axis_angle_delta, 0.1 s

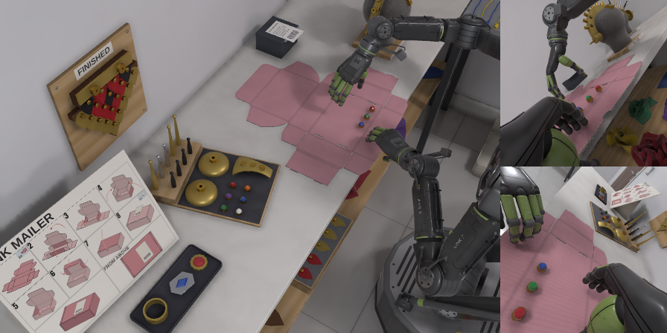R 557 -91 64, 7 -3 -100, 22 98 -1, 88, tips 15 -5 125, 21 99 125, 4 98 125, -12 99 122, -28 99 105. L 389 17 7, 41 -26 -87, -72 50 -49, 52, tips 15 -13 124, 21 -80 125, 4 -80 125, -12 -81 122, -27 -83 109. Base. Camera 147 1163 1262, 34 -54 -77, -85 -53 0

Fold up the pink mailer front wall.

right position: 0.6 0.2 0.0; rotation: -0.06 -0.04 1.00 6.3; gripper: 8.8; thumb: 0.0 -0.1 0.0; index: 0.0 0.0 0.0; middle: 0.0 -0.1 0.0; ring: 0.0 0.0 0.0; little: 0.0 0.0 0.0
left position: 0.0 0.0 0.0; gripper: 5.2; thumb: 0.0 0.0 0.0; index: 0.0 -0.1 0.0; middle: 0.0 0.0 0.0; ring: 0.0 0.0 0.0; little: 0.0 0.0 0.0
base: 0.0 0.0 0.0
